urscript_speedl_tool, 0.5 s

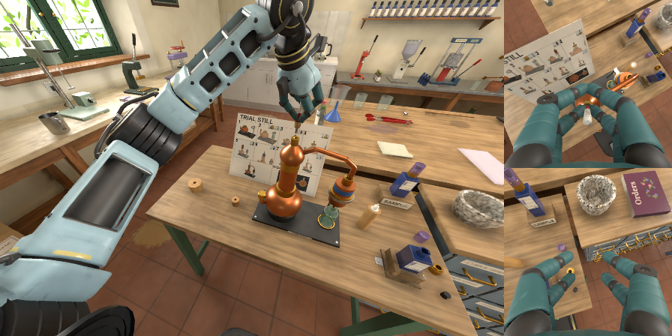R 625 360 149, 33 82 46, 81 0 -58, 39, tips 19 -28 131, 19 28 131, -19 28 131, -19 -28 131. L 129 171 412, 38 87 32, 65 0 -76, 0, tips 19 4 130, 19 -7 130, -19 -10 131, -19 9 131. Base. Head 16 41. Camera 588, 0 66 75, 100 0 0

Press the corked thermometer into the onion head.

speedl(in_tool([0.000, 0.000, 0.000, 0.00, 0.00, 0.00]), a=5) # right
rq_move(165) # right
set_thumb([0.000, 0.000, 0.000]) # right
set_index([0.000, 0.000, 0.000]) # right
set_middle([0.000, 0.000, 0.000]) # right
set_ring([0.000, 0.000, 0.000]) # right
speedl(in_tool([-0.017, 0.003, 0.024, 0.00, 0.00, 0.00]), a=5) # left
rq_move(255) # left
set_thumb([0.000, 0.000, 0.000]) # left
set_index([0.000, 0.000, 0.000]) # left
set_middle([0.000, 0.000, 0.000]) # left
set_ring([0.000, 0.000, 0.000]) # left
set_base([0.000, 0.000, 0.000])
set_head([0.00, 0.00])
